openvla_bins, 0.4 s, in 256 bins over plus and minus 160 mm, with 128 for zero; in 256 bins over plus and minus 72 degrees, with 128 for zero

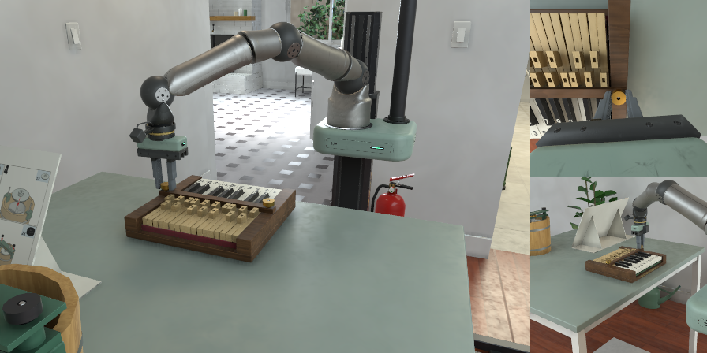R -244 19 1060, 0 94 34, -96 -9 27, 24. Base. Camera 464, 0 -94 -34

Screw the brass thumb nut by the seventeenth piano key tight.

128 128 128 128 146 135 84 128 128 128
